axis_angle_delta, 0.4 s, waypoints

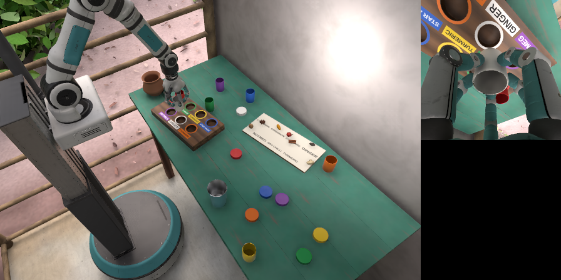R 496 65 151, 0 0 -100, 0 100 0, 42, tips 0 -28 146, 27 -9 146, 17 24 146, -17 24 146, -29 -9 146. Base. Camera 188 -1015 1123, 25 60 -76, 87 -48 -9

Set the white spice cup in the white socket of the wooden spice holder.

position: -1.2 -2.1 -3.3; rotation: -0.92 0.38 0.11 0.3; gripper: 2.8; thumb: 0.0 1.1 -0.5; index: -1.2 0.5 -0.5; middle: -0.9 -1.2 -0.6; ring: 0.9 -1.2 -0.6; little: 1.5 0.5 -0.7
